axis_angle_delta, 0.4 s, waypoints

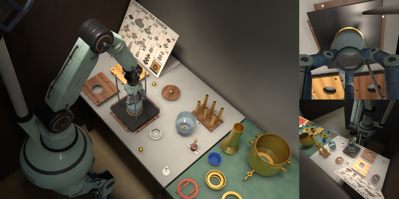R 393 -31 848, 0 0 -100, -72 70 0, 44, tips 0 -30 145, 27 15 146, -25 15 146. Base. Camera -240 -749 2256, 40 39 -83, 70 -72 1

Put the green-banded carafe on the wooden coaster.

position: 0.1 -0.1 -0.4; gripper: 2.9; thumb: 0.0 2.6 -1.2; index: -3.3 -2.0 -1.9; middle: 3.1 -1.8 -1.9
